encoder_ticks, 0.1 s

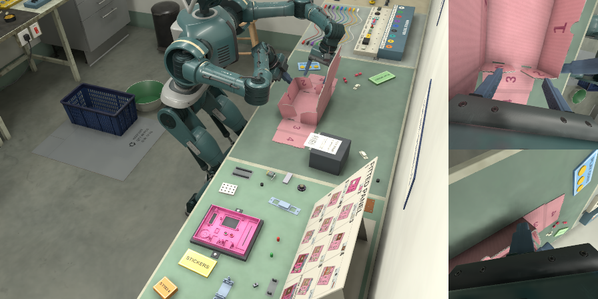R joints 87 14 -95 125 47 -79 123, 364 79 58, 49 37 -79, 0 91 42, 0. L joints 89 29 -84 84 106 -97 144, 467 103 85, -25 -14 -96, -97 5 24, 76. Torso joints 281. Base. Camera 791 -1419 1082, -34 66 -67, 91 40 -6
3040,2204,968,3472,2586,1154,3449,0,3065,2384,1090,3003,3249,947,3688,76,281,0,0,2048

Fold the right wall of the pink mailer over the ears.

3041,2203,966,3455,2567,1158,3443,0,3058,2380,1072,3014,3218,961,3706,78,280,0,0,2048
